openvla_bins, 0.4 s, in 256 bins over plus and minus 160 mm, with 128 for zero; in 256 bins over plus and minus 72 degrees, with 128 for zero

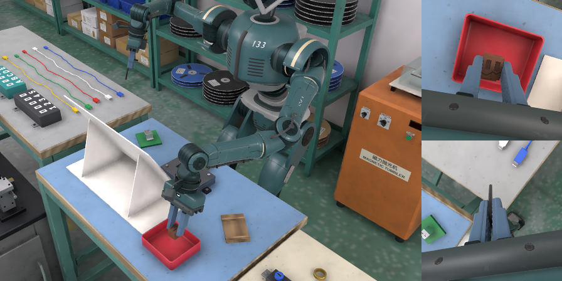R -319 -303 1769, -26 84 48, -1 -50 87, 5. L -94 234 1191, -23 91 33, -75 -39 54, 26. Base. Camera 956, 2 -82 -58

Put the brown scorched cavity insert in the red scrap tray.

128 128 128 128 128 128 0 128 153 145 128 128 128 1 128 128 128
